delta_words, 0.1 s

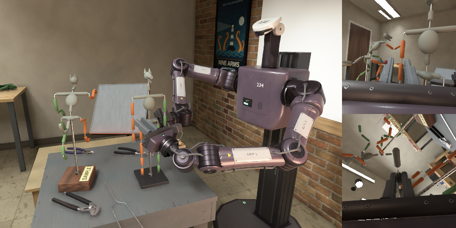R -107 322 932, -81 -1 -58, 37 76 -53, 11. L -105 263 798, -71 -42 57, 62 0 78, 21. Base. Camera 1281, 0 28 96, 100 0 0

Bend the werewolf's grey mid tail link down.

R up 2 tipaway 11 tipleft 4 close 11 L right 0 B500500500
